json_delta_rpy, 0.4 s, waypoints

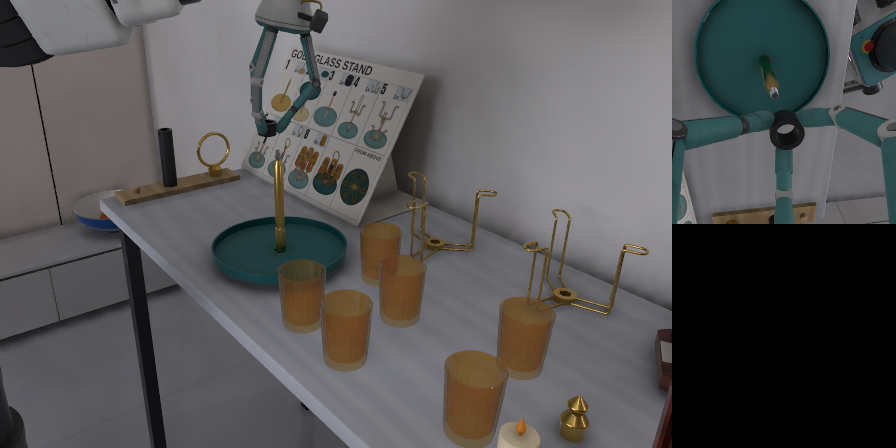R 434 -257 225, -8 15 -98, -50 85 18, 23, tips 0 -15 199, 16 9 199, -17 10 198. Base. Camera -396 -708 482, 84 34 -41, 38 -92 1

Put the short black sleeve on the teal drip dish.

{"arm": {"position": {"x": -4.0, "y": -19.9, "z": -139.9}, "rotation": {"roll": 5.1, "pitch": 5.9, "yaw": -1.0}, "grip": 0.05, "thumb": {"thumb_x": 0.0, "thumb_y": 14.6, "thumb_z": -4.5}, "index": {"index_x": -19.8, "index_y": -11.3, "index_z": -8.0}, "middle": {"middle_x": 19.2, "middle_y": -11.6, "middle_z": -7.5}}, "base": {"forward": 0.0, "left": 0.1, "turn_left": 0.0}}
